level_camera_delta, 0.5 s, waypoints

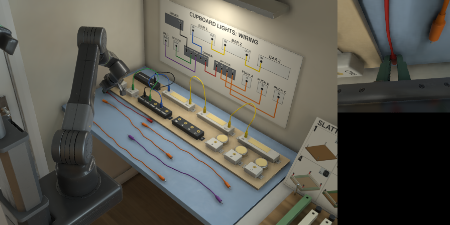R -310 1217 1746, -41 81 42, -72 0 -70, 12. Camera 1233, 1 61 79, 100 -1 0

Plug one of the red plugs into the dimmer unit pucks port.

R565436426476472471488
